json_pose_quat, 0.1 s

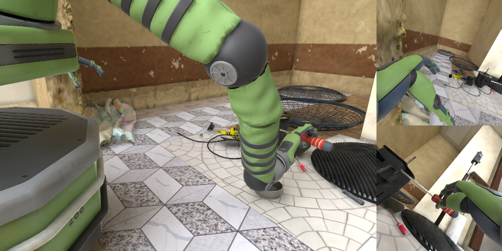R 449 -812 105, 59 -68 -44, 41 -21 89, 19, tips 21 67 141, 23 102 143, 6 100 145. L 569 -5 306, -1 -77 -64, -95 22 -24, 118, tips 15 27 141, 23 -110 144, 6 -110 144. Camera -341 -573 452, 93 17 -33, 18 -98 0
{"right": {"position": [0.449, -0.812, 0.105], "rotation": [0.510, 0.766, 0.364, 0.143], "gripper": 0.019, "thumb": [0.021, 0.067, 0.141], "index": [0.023, 0.102, 0.143], "middle": [0.006, 0.100, 0.145]}, "left": {"position": [0.569, -0.005, 0.306], "rotation": [0.251, 0.525, -0.738, 0.340], "gripper": 0.118, "thumb": [0.015, 0.027, 0.141], "index": [0.023, -0.110, 0.144], "middle": [0.006, -0.110, 0.144]}}

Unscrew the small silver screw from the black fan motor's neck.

{"right": {"position": [0.446, -0.815, 0.105], "rotation": [0.499, 0.772, 0.369, 0.138], "gripper": 0.004, "thumb": [0.023, 0.090, 0.130], "index": [0.023, 0.089, 0.144], "middle": [0.006, 0.087, 0.144]}, "left": {"rotation": [0.252, 0.525, -0.739, 0.340]}}
